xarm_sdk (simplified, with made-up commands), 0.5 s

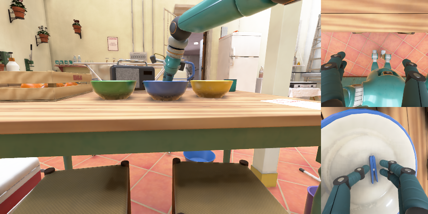R 804 -41 33, 44 18 -88, 89 -14 43, 22, tips 0 -20 146, 12 20 147, -12 19 146. L 421 125 348, 0 0 -100, 0 -100 0, 126, tips 0 75 145, 12 -74 147, -12 -74 147. Camera 177 -3 83, 98 -3 -18, -3 -100 0
right.set_servo_cartesian([803.6, -40.9, 32.8, 154.1, -12.9, 87.5])
right.set_gripper_position(151)
right.move_thumb(0.0, -20.0, 145.6)
right.move_index(11.5, 19.7, 146.7)
right.move_middle(-11.5, 19.2, 146.4)
left.set_servo_cartesian([421.2, 125.5, 348.4, 180.0, 0.0, 0.1])
left.set_gripper_position(850)
left.move_thumb(0.0, 75.1, 145.4)
left.move_index(11.5, -74.1, 146.5)
left.move_middle(-11.5, -74.1, 146.5)

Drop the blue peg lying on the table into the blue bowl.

right.set_servo_cartesian([798.8, -42.8, 53.8, 154.1, -12.9, 87.5])
right.set_gripper_position(162)
right.move_thumb(0.0, -21.0, 145.5)
right.move_index(11.5, 20.1, 146.6)
right.move_middle(-11.5, 20.3, 146.3)
left.set_servo_cartesian([421.2, 125.4, 348.4, 180.0, 0.0, 0.1])
